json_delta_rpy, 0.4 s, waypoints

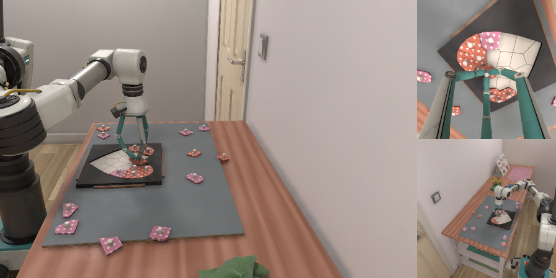R 487 -237 46, 0 -1 -100, -44 90 -1, 7, tips 0 -9 198, 9 5 199, -8 5 199. Base. Camera 568 -1173 535, 14 90 -42, 99 -13 4

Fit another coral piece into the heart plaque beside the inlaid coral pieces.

{"arm": {"position": {"x": -0.6, "y": -0.4, "z": -6.8}, "rotation": {"roll": 0.7, "pitch": 1.4, "yaw": 1.0}, "grip": 0.00, "thumb": {"thumb_x": 0.0, "thumb_y": 8.9, "thumb_z": -3.0}, "index": {"index_x": -12.0, "index_y": -6.9, "index_z": -5.0}, "middle": {"middle_x": 12.7, "middle_y": -7.9, "middle_z": -5.8}}}
